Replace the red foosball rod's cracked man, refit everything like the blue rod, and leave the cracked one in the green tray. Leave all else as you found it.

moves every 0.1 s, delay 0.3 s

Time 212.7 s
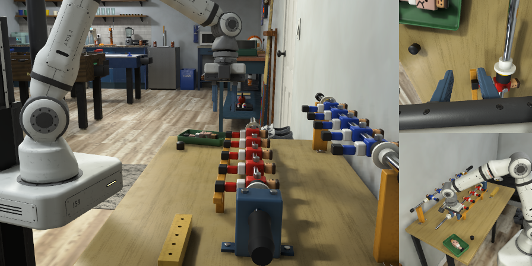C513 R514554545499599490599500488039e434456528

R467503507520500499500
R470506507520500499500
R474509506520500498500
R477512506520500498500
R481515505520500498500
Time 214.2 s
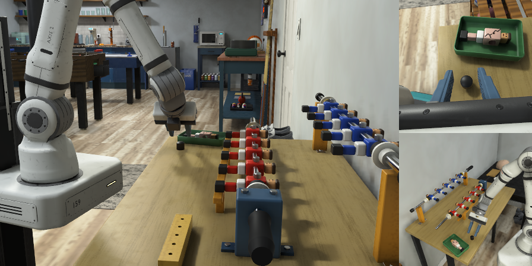C513 R486572553510571570599499487039e428454517

R500508500
R500516500500499501500
R500522500
R501519500500500500500
R499512500
hold
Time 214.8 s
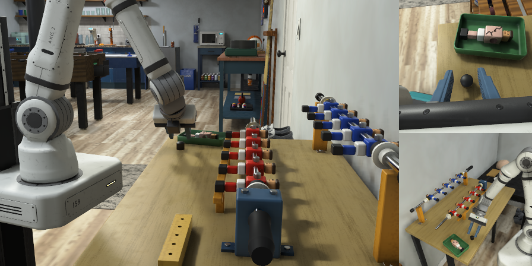C513 R486576553509571570599500488039e434456517

hold
hold
R500500500500500500461
hold
hold
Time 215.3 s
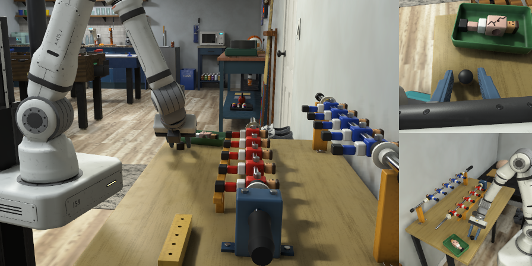C513 R486580553509571570599500487039e437457516

hold
hold
hold
R500495500498500500500
R500485500494500501500
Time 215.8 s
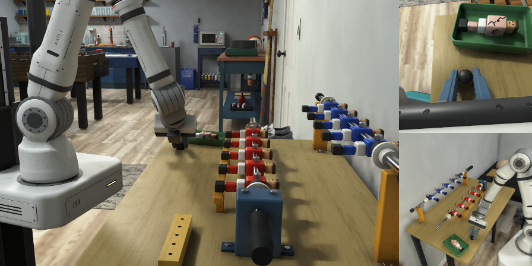C513 R486580553509571570599500487023e437457516

R502478501489500502500
R504476502484500502500
R510481506481500502500
R516487510479500502500
R522493514479500503500
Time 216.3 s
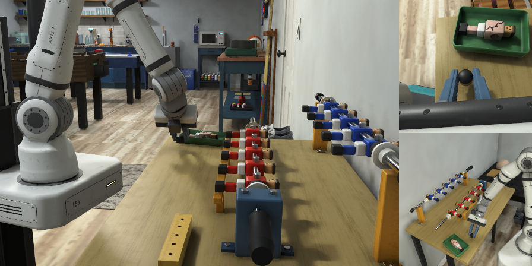C513 R487573553507580560599500487022e425453519

R526497516479500503500
R528499518479500503500
R528500518479501502500
R529499518479501502500
R528498517479501502500
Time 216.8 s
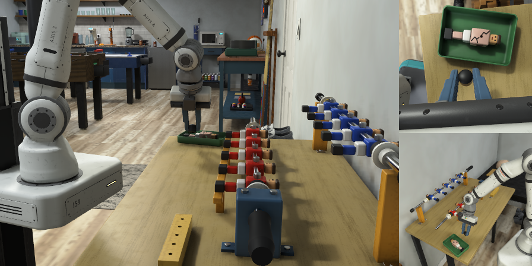C513 R498569559503596528599500488022e427454526

R528498517479500502500
R528498518479500502500
R528498518479500502500
R528498518479500502500
R528497518479500502500
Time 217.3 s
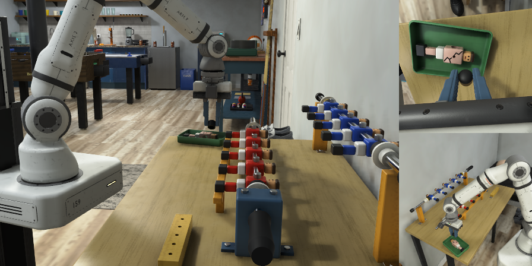C513 R513568568499600491599500488022e442461539

R528496518479500502500
R528496516479500502500
R529497513479500502500
R530498507479500502500
R531500502480500502500
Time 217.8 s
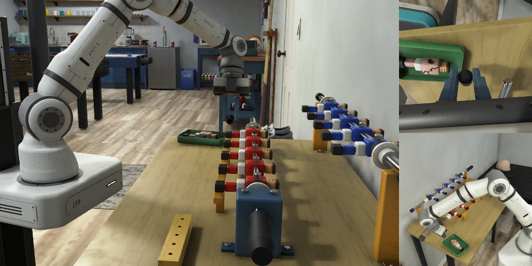C513 R528567577494590456599500487022e459477556

R527500494483500502500
R518500487489500501500
R509500486494500501500
R503500491
hold
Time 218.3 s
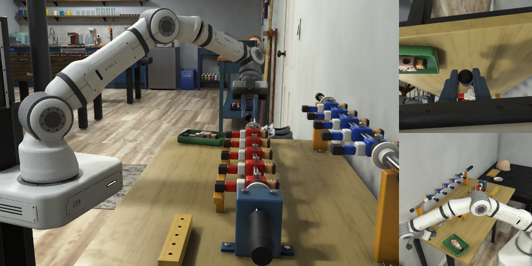C513 R542566576491572431599500487022e473497567

R500500500
hold
hold
R499500497
R499499493
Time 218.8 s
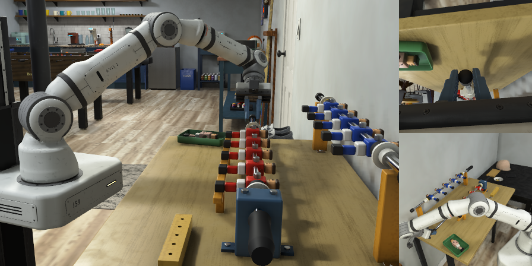C513 R543566574491571430599500487022e473497567

R499499489
R499500488
R499500489
R499499491
R499499492
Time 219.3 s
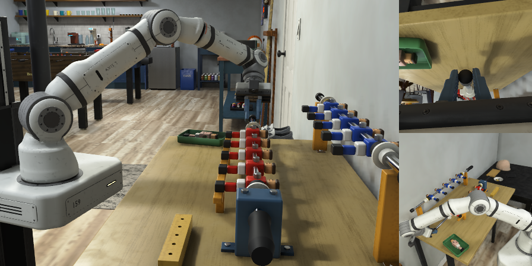C513 R542566571491571430599500487022e473495565

R499500491
R499500489499500500500
R498500486
hold
hold
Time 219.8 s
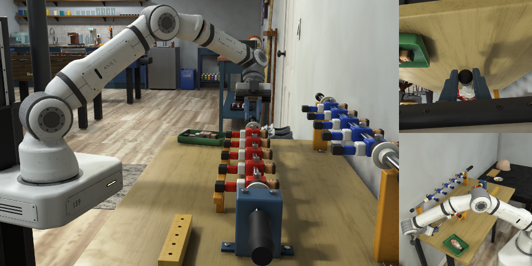C513 R542566569492572431599500488022e472493563

R498500490
R499500494
R499500498
R499500501
R499500502
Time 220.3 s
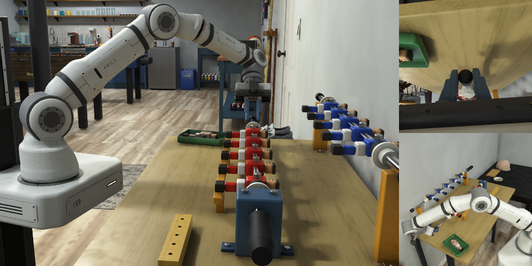C513 R542566569492572431599500488022e472493563

hold
hold
R499499502500501500540
R500498502500501500540
R500497502499501500540
R500497502499501500540
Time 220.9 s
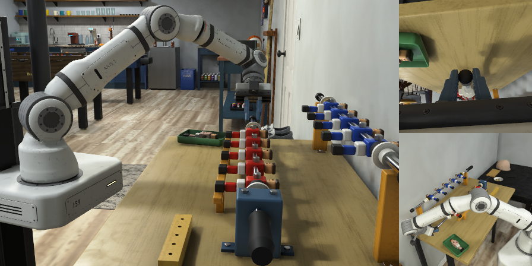C513 R542566569492571430599500488022e472493564

R499491502500500500540
R498482503500500500540
R494472504500500500540
R490466506500500500540
R484463506500500500537
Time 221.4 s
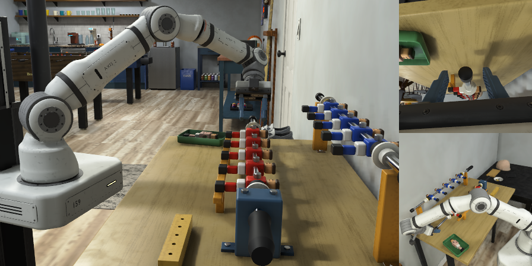C513 R542562570491571430599500488065e472493564

R479466505
R481474504
R485481502
R493491501
R497497500
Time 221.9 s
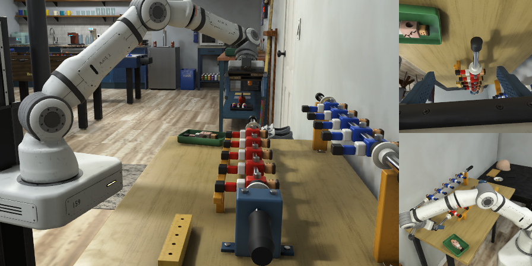C513 R534546573492571430599499488110e464484563

hold
hold
hold
hold
hold
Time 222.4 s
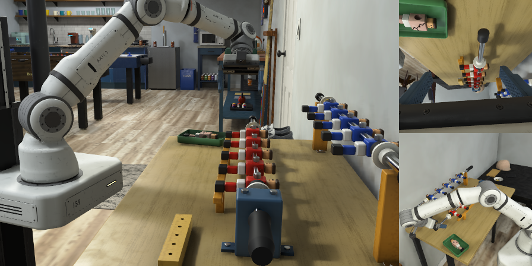C513 R532544573491571430599500487110e463483562

hold
hold
hold
hold
hold
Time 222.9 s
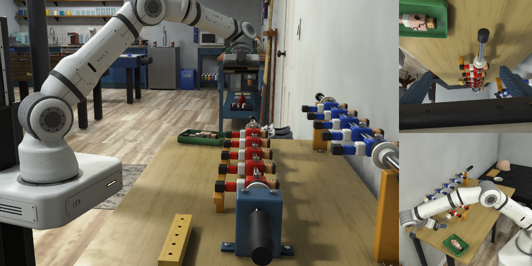C513 R532544573491571430599500487110e463483562

done
